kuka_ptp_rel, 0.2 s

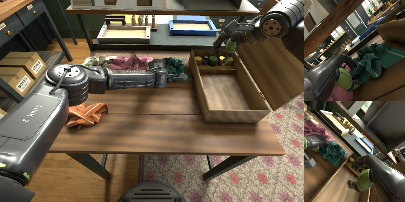R joints 77 56 -59 103 64 -76 34, 559 -251 205, 9 1 -100, 98 17 9, 40, tips 15 19 124, 24 75 125, 6 74 125, -9 40 66, -21 39 60. L joints 81 3 -108 66 19 -59 97, 669 -32 26, 43 1 -90, -90 1 -43, 38, tips 15 -20 124, 24 -73 125, 7 -73 125, -9 -40 66, -21 -39 60. Torso joints 356. Base. Head 0 52. Camera 100 11 521, 61 -1 -79, 0 -100 1

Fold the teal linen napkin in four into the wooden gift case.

R: GRIP(40.0)
L: PTP_REL {A1 -0.09, A2 0.69, A3 0.01, A4 1.86, A5 -0.57, A6 -1.12, A7 0.58}
